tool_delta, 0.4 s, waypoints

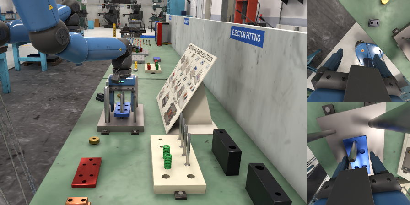R -110 351 1012, 0 100 0, 100 0 4, 67. L -346 216 1237, 0 100 0, 60 0 -80, 94. Base. Camera 398, 1 31 95, 100 -2 0

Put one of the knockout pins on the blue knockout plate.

R475520427500501515499 L486450500 B500500500
